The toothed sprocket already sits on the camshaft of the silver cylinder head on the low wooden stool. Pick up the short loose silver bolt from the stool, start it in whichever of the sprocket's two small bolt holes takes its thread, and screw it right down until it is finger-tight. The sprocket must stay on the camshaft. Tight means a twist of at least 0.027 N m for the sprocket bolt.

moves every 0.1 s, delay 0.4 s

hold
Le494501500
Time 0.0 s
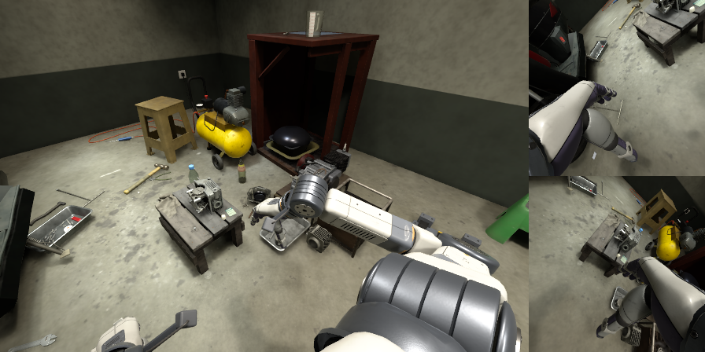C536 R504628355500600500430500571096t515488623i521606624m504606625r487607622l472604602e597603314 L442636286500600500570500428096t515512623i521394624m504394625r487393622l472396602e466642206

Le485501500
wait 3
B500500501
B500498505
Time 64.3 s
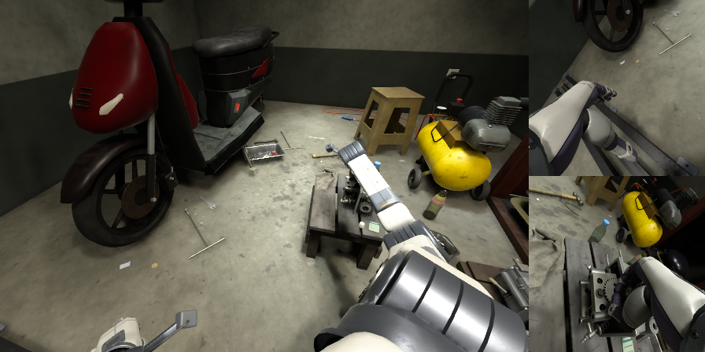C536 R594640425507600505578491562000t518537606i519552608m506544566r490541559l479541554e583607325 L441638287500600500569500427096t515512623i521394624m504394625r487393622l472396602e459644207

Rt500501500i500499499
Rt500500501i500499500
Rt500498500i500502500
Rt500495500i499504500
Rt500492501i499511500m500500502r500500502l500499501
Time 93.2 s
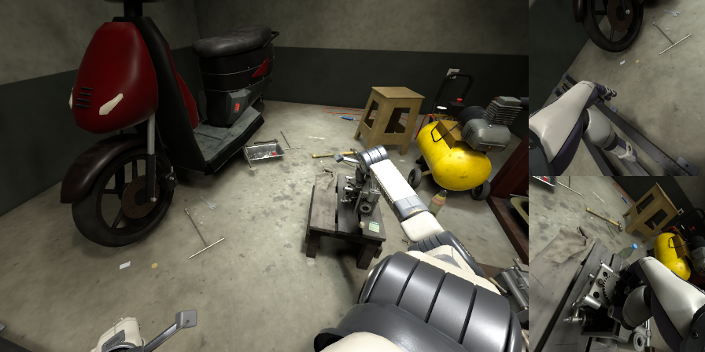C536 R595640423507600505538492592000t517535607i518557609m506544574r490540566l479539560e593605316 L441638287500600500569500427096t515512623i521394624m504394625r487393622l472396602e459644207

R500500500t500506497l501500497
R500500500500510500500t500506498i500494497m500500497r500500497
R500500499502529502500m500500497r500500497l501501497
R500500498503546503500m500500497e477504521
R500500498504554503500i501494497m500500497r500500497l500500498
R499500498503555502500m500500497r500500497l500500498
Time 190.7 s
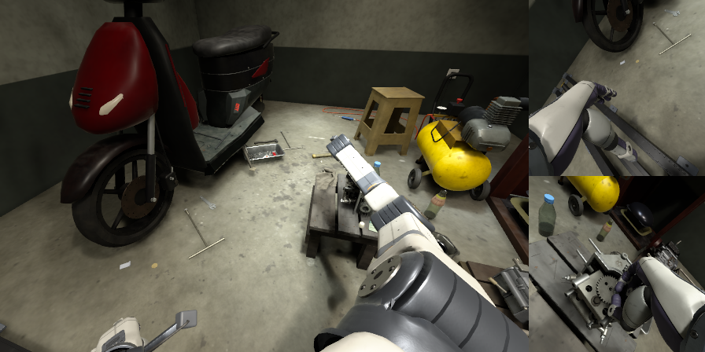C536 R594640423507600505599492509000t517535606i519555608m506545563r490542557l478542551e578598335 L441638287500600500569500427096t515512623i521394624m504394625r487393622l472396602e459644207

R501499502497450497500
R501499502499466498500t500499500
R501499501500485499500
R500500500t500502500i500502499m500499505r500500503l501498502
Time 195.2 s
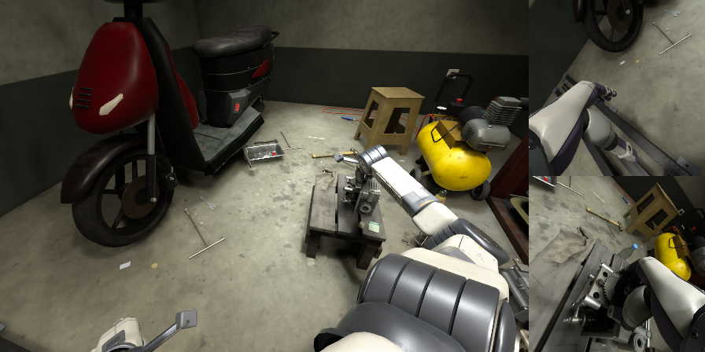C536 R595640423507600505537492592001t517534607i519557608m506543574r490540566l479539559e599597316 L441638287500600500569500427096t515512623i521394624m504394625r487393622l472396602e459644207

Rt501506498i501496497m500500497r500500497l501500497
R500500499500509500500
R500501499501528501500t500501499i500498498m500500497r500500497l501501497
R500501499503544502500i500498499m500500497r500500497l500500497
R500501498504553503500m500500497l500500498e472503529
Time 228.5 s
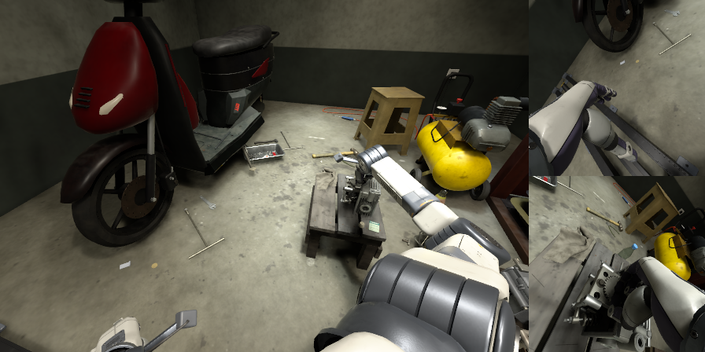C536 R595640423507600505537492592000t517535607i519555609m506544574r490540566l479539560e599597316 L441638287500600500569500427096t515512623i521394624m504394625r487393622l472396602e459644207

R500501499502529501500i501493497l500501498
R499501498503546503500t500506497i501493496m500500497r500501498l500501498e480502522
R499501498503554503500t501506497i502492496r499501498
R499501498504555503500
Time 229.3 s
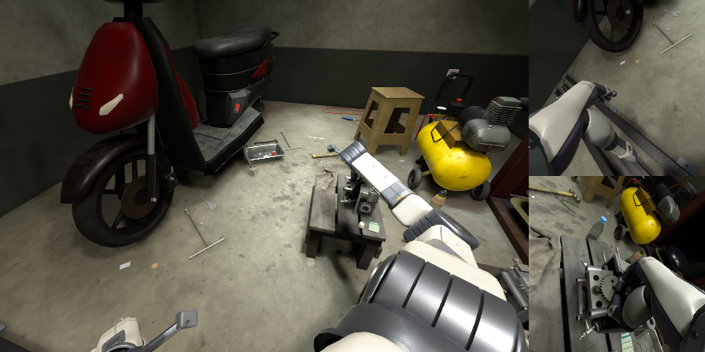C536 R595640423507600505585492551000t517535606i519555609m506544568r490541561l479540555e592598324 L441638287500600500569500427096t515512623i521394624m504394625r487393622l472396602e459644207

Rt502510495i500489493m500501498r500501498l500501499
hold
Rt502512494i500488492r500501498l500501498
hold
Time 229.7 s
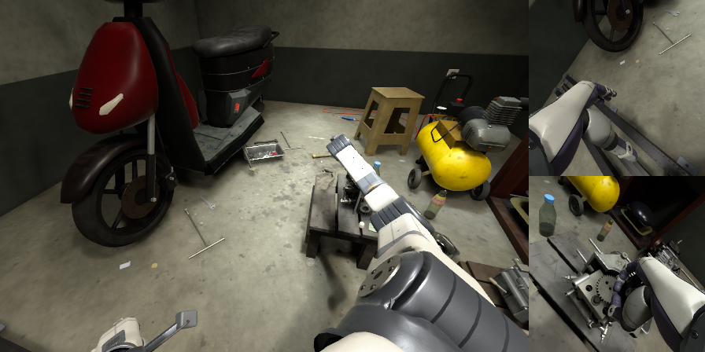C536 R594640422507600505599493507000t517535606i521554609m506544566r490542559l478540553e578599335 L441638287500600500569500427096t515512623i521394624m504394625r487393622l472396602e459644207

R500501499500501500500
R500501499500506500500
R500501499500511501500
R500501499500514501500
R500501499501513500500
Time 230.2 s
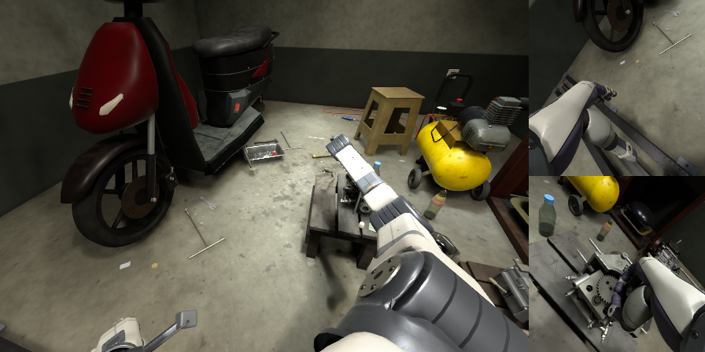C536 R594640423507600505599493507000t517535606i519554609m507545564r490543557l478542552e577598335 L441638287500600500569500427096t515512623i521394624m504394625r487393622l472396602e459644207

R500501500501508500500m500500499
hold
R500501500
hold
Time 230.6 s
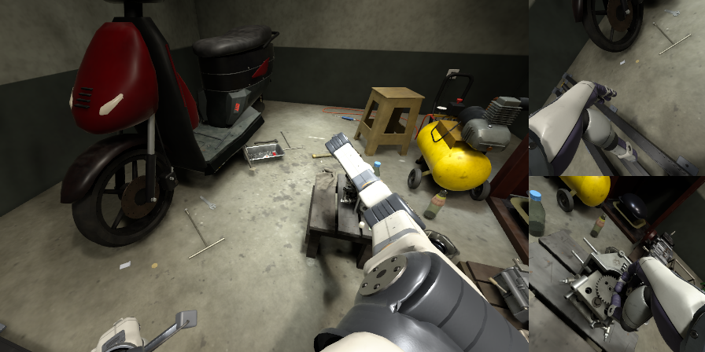C536 R594640422507600505600494495000t518535606i519554609m506545564r490543556l478542551e573598338 L441638287500600500569500427096t515512623i521394624m504394625r487393622l472396602e459644207

hold
Rt501506497i501494496
Rt500499500i500499500
Rt500498500i500502500
Rt500496500i500505500
Rt500496500
hold
Ri499503500
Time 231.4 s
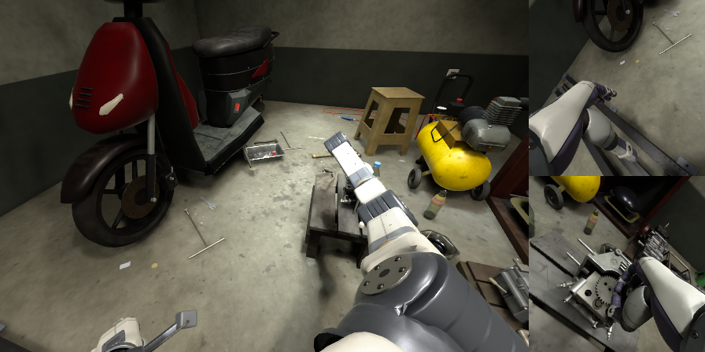C536 R594640422507600505599494488000t517534606i519554609m507545563r490543556l478542551e571597340 L441638287500600500569500427096t515512623i521394624m504394625r487393622l472396602e459644207

Ri499503501
hold
R501498499t500502500i499503501
Ri499504501
hold
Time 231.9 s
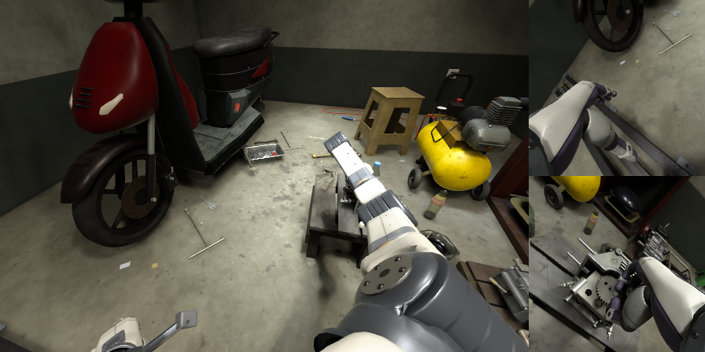C536 R594640422507600505599494488006t517530606i519557608m507545563r490543556l478542551e571597340 L441638287500600500569500427096t515512623i521394624m504394625r487393622l472396602e459644207

hold
Ri500502501
hold
R500501500500498500500i500501501
R500501501499484500500
R500501502498469499500
R501501501497459498500i500500501
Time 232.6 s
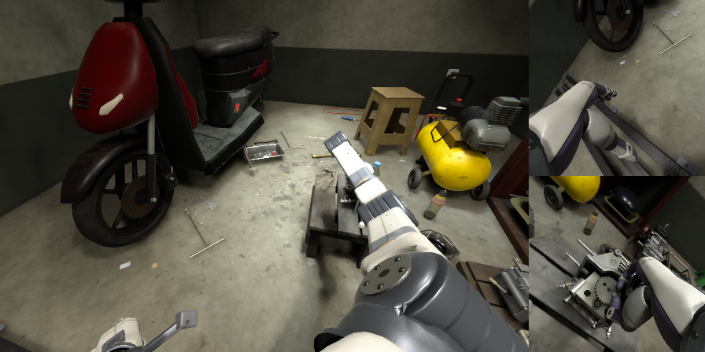C536 R594639422507600505599493488005t517532606i518560608m507545563r490543556l478542551e571597340 L441638287500600500569500427096t515512623i521394624m504394625r487393622l472396602e459644207

R501501501497455498500
R500500501497454498500i500501499m500499505r500499502l501498504
R500500502498455498500t500501500
R500500502498455498500m500499505e529493474
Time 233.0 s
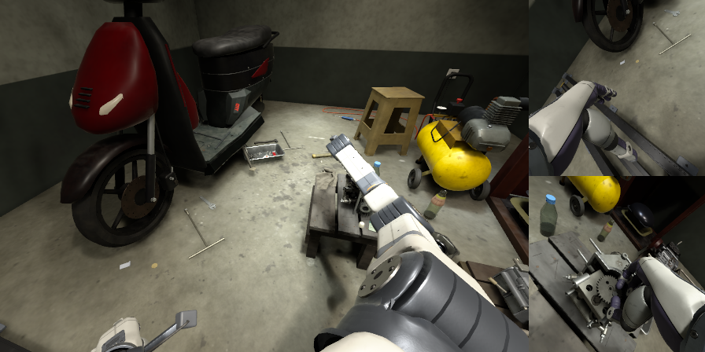C536 R594640423507600505598492516006t517532606i518561609m507545563r490543556l478542551e577599335 L441638287500600500569500427096t515512623i521394624m504394625r487393622l472396602e459644207

R501500501498460498500m500500503r500500502l500500502
R501500501499475499500m500500503l500500502
Rm500500503r500500502
Rm500500503r500500502l500500502
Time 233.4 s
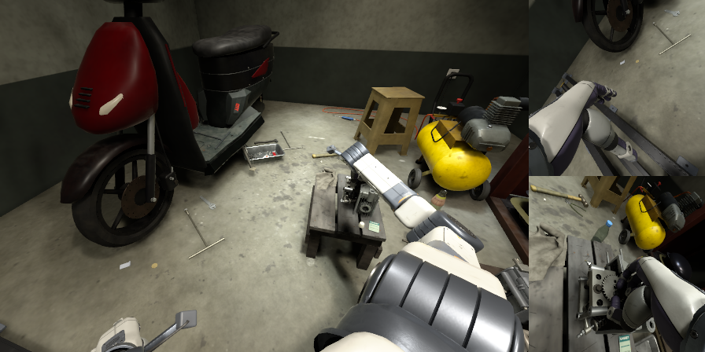C536 R594640423507600505569491572005t517532606i518562608m507544568r490542558l479540554e593598323 L441638287500600500569500427096t515512623i521394624m504394625r487393622l472396602e459644207

R500500500500500500500i500499499m500500503
R500500500r500500502l500500502
hold
Rt500504500i500495500r500498504l501499502
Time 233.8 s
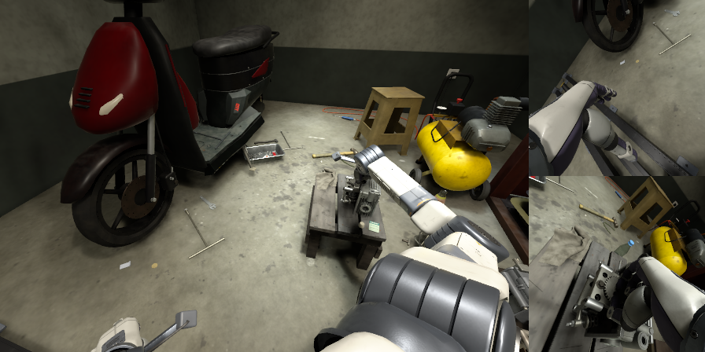C536 R594640423507600506545492589005t517533606i518562608m507544571r490542561l478540556e599596317 L441638287500600500569500427096t515512623i521394624m504394625r487393622l472396602e459644207

hold
Rt500504500i500495500
R500501500t500498500i500495500
Ri500495500
Rt500499500i500500499
Rt501504498i501497498m500500499r500501499l500501499
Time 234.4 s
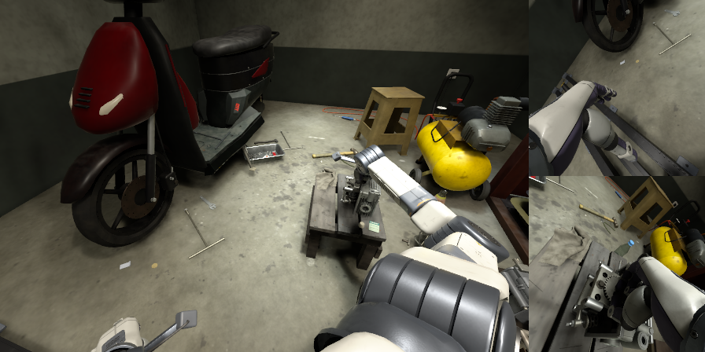C536 R594640423507600506544492589001t517535606i518558608m507544574r490540565l479539559e599596317 L441638287500600500569500427096t515512623i521394624m504394625r487393622l472396602e459644207

R500501499m500500498r500501498l500501498
Rm500500497r500500497
Ri500496498r500500497l500500498
Rt500504499i500495498m500500498l500500498
Rt500504498i501494497m500500498r499501498l500501498
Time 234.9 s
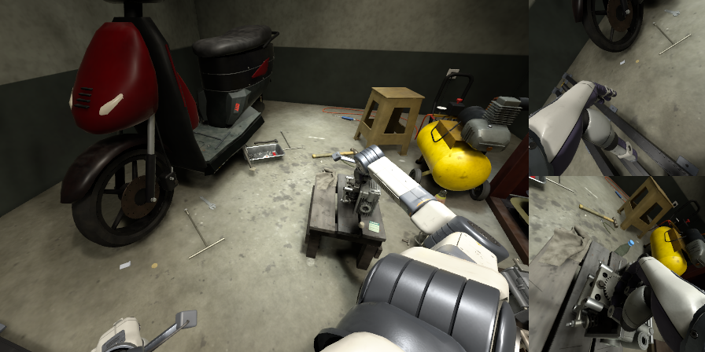C536 R594640424507600506545492589000t518535606i519555607m507544573r490540565l479539559e599596317 L441638287500600500569500427096t515512623i521394624m504394625r487393622l472396602e459644207

R500501500500508500500t500505498m500500497l500501498
R500501499501522501500t500506497i501493496r500501498
R500501499502533502500m500500498l501500498
R500501498503538502500t501507497i501492496m500500498r500501498
R500501498503540502500i502491495e477501524
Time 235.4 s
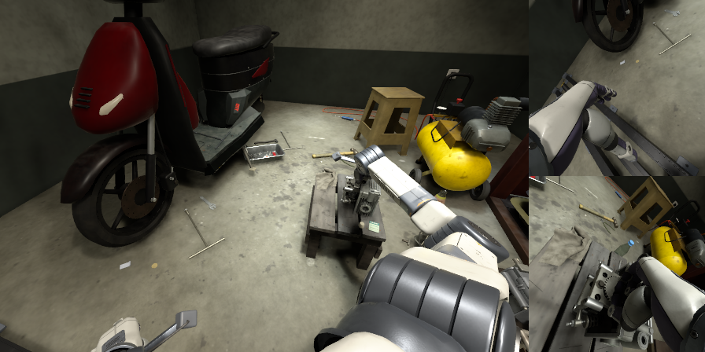C536 R594640423507600506545492589000t518535606i519555608m507544570r490541562l478540556e599596317 L441638287500600500569500427096t515512623i521394624m504394625r487393622l472396602e459644207

R499501498502539502500t502508496m500501498r500500498l500501499
R499501499501530501500t503509495i502490494l500501499
R499501500501515501500
Rt503511494m500500499r500501499l500500499
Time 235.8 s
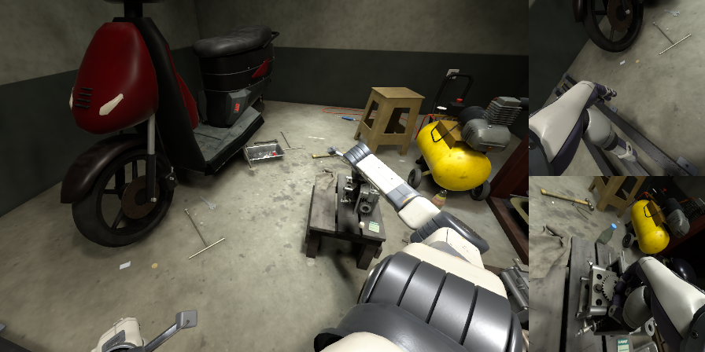C536 R594640423507600505570492570000t516535606i519555608m507544567r490542560l479540554e593598323 L441638287500600500569500427096t515512623i521394624m504394625r487393622l472396602e459644207

Rt503512494i502489494m500500498r499501498l500500499
hold
Rt502509495i501492495r500500499
Rt500503498i499497498m500500501r500500501
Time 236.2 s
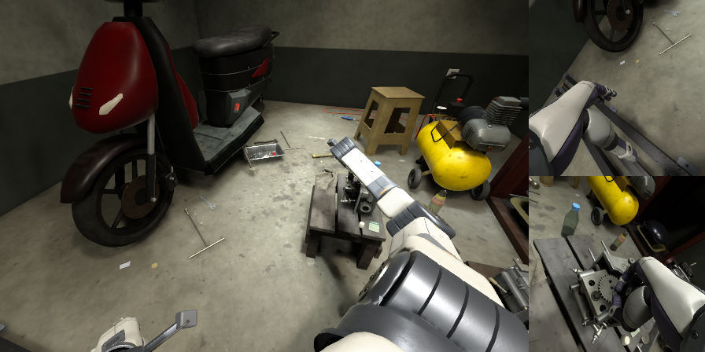C536 R594640423507600506595492530000t516535606i519554607m507545565r490542558l478541553e585598331 L441638287500600500569500427096t515512623i521394624m504394625r487393622l472396602e459644207

Rt499499500i499501500r501500501
Rt500496500i500503500
Ri500504500
R500501500
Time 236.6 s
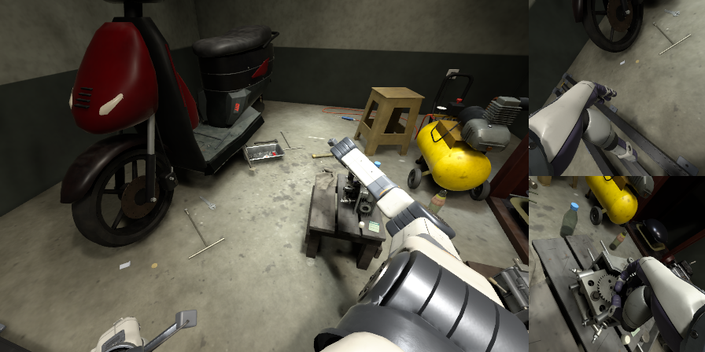C536 R594640423507600506595492529000t517534607i520554608m507545563r490542556l478541552e585598331 L441638287500600500569500427096t515512623i521394624m504394625r487393622l472396602e459644207

Rt501500500i499504500m500500501r500500501l500500501
R500499500
R500498500t500501500
R500498500t500501500m500499501r500499501l500499501
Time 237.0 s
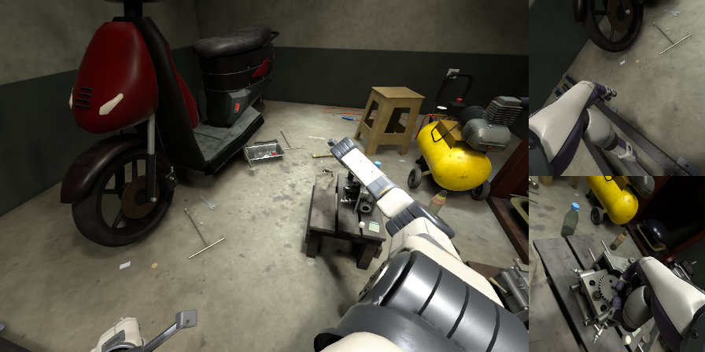C536 R594640423507600506595492530004t516532606i519557608m507545564r491542557l478541552e585598331 L441638287500600500569500427096t515512623i521394624m504394625r487393622l472396602e459644207

Rm500499505r499499502l500500502
Rt501501500m500500506l501498505
Rm500500506r499500502l501499504
Rm500500502r500500502l500500502
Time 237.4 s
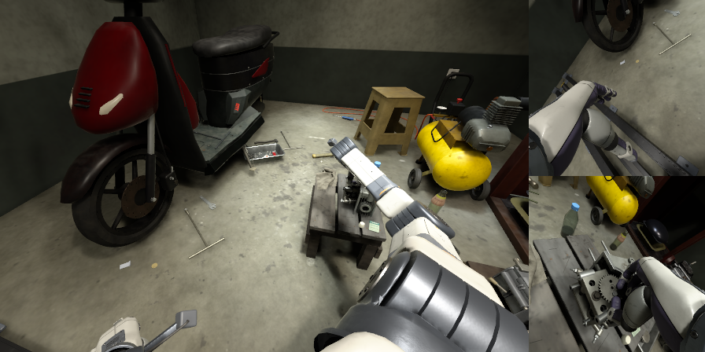C536 R594640423507600506595492530006t516532606i518561608m507545565r491542558l478541553e585598331 L441638287500600500569500427096t515512623i521394624m504394625r487393622l472396602e459644207

Rm499500502r500500502l500500502
R500499500t500494500i499506500m499500502r500500502
R500497500t500491500i499509500r500500502
R500494500r500500502l501500501
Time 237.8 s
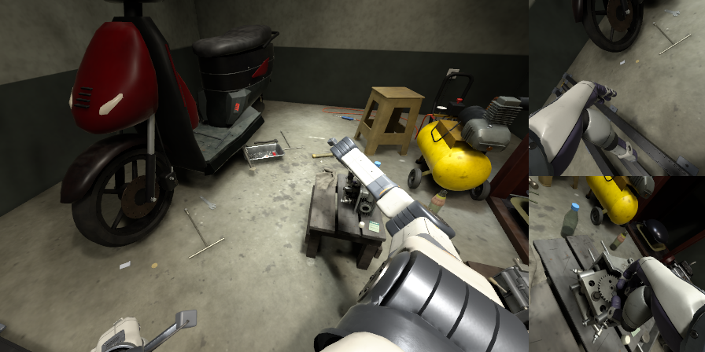C536 R594639423507600506595492530005t517533606i518561608m507544571r490541561l479540557e585598331 L441638287500600500569500427096t515512623i521394624m504394625r487393622l472396602e459644207

R500490500r500500502
R500487500
R500486500500496500500r500499501
R500486499499491499500r500499501
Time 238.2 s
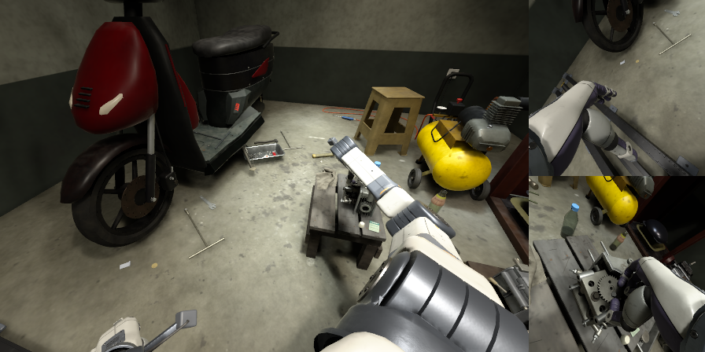C536 R594639423507600506595492530012t517528606i517566608m506544574r490541563l478540559e585597331 L441638287500600500569500427096t515512623i521394624m504394625r487393622l472396602e459644207

R502485494499486499500
R503483489499484499500
R504483483499482500500
R504485480499482500500
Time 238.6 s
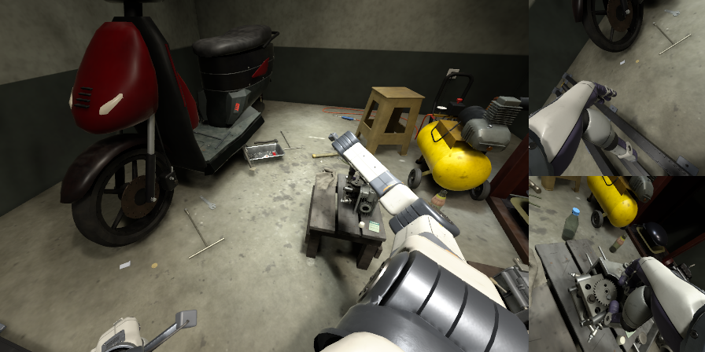C536 R594634423506600506594492533018t517524606i517570608m506544574r490541565l479540559e586596331 L441638287500600500569500427096t515512623i521394624m504394625r487393622l472396602e459643207

R505489480499482499500
R505491484499483499500
R504494489499486499500
R502497493500488500500e508502487
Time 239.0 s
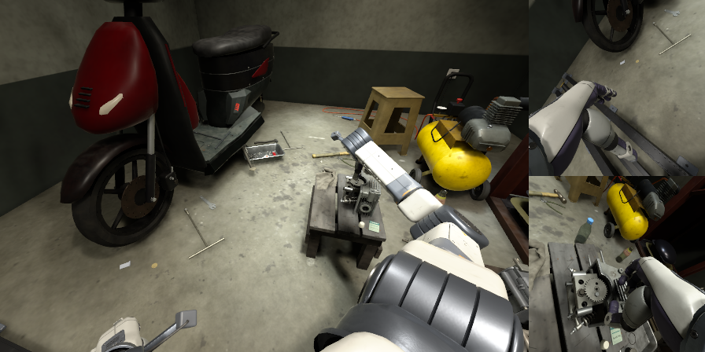C536 R595628419507600506586491551018t517524606i517570608m506544574r490540566l479540559e594595324 L441638287500600500569500427096t515512623i521394624m504394625r487393622l472396602e459644207

R501499497500493500500e505500492
hold
hold
hold
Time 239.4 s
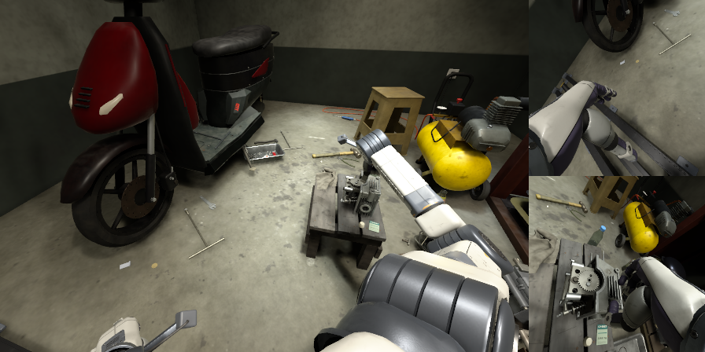C536 R597623412506600506570491571018t517524606i517570608m506544574r490540566l479540559e599598314 L440638287500600500569500427096t515512623i521394624m504394625r487393622l472396602e459644207

hold
hold
hold
hold
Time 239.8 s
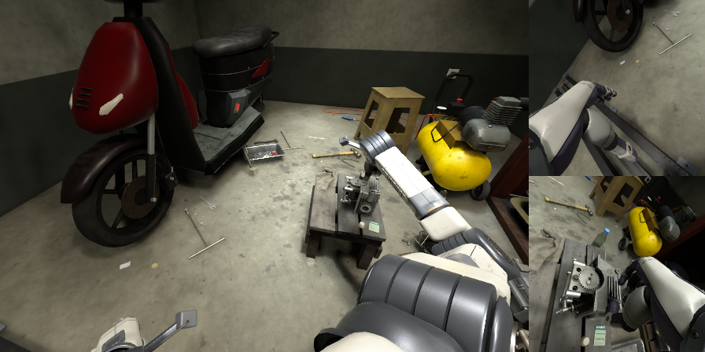C536 R597623411506600507567491574018t517524606i517570608m506544574r490540566l479540559e601599312 L441638287500600500569500427096t515512623i521394624m504394625r487393622l472396602e459644207

hold
hold
hold
hold
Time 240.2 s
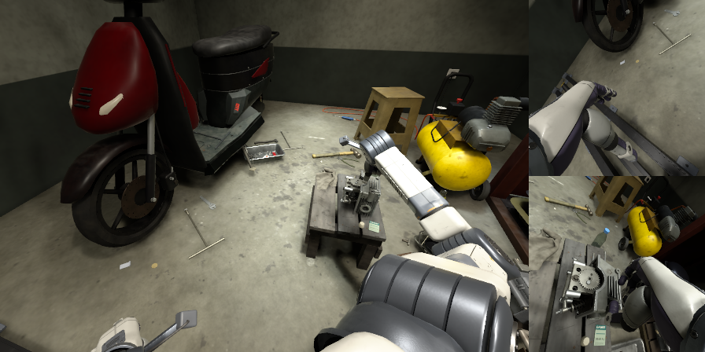C536 R597623411506600507567491574018t517524606i517570608m506544574r490540566l479540559e601599312 L441638287500600500569500427096t515512623i521394624m504394625r487393622l472396602e459644207

hold
hold
hold
hold
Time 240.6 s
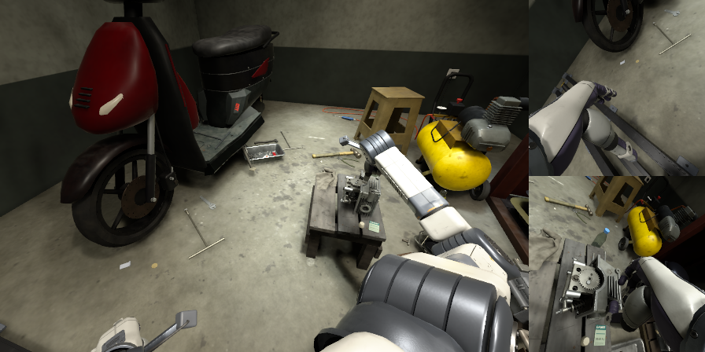C536 R597623411506600507567491574018t517524606i517570608m506544574r490540566l479540559e601599312 L441638287500600500569500427096t515512623i521394624m504394625r487393622l472396602e459644207

done
